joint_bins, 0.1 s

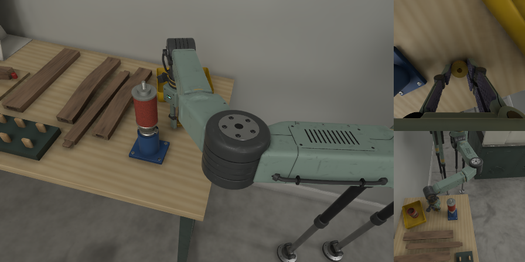R joints -2 91 98 89 89 82 -38, 646 -373 22, 0 0 -100, -74 -67 0, 33. Torso joints 618. Base. Camera 691 218 625, -12 -66 -74, -99 10 8

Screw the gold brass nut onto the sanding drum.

127 132 124 128 124 132 125 0 128 128 128 128
